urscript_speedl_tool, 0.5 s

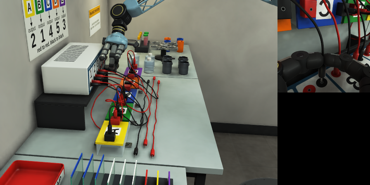R -109 412 1203, -11 78 -62, -3 -63 -78, 0, tips 0 -12 157, 30 125 157, 0 8 159, -30 119 162. Base. Camera 550, 1 39 92, 100 -2 0

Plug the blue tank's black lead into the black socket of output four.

speedl(in_tool([-0.012, 0.001, -0.003, 0.00, 0.00, 0.00]), a=5)
rq_move(255)
set_thumb([0.000, 0.000, 0.000])
set_index([0.000, 0.000, 0.000])
set_middle([0.000, 0.000, 0.000])
set_ring([0.000, 0.000, 0.000])
set_base([0.000, 0.000, 0.000])
